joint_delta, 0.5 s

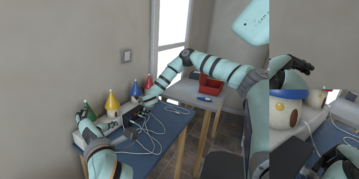R joints 110 47 -130 94 -128 74 -20, 582 -270 31, 42 11 -90, -6 -99 -15, 2, tips 16 28 90, 16 48 92, 5 38 53. L joints 19 45 2 139 49 -47 96, 478 170 300, 44 -87 -22, -86 -33 -40, 81, tips 13 10 103, 18 -89 104, 3 -89 105. Torso joints 209. Base. Camera 191 399 533, 53 -76 -39, -83 -56 -3

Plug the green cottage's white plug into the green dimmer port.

R527522490573479520534501t499500499i500500499m500500502 B500500500
